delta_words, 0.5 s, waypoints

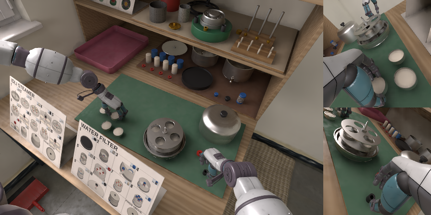R 238 853 345, -1 100 0, -19 0 98, 38, tips 21 29 153, 34 87 154, 9 87 155. L -232 882 660, 0 100 1, -96 0 28, 46, tips 22 -23 153, 34 -89 155, 9 -90 154. Base. Camera 926, 3 77 63, 100 -3 0

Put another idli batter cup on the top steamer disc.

R right 0 open 1t500500500i500500500m500500500 L right 53 up 48 near 30 ccw 8 close 15t501486498i499507499m500508498 B500500500
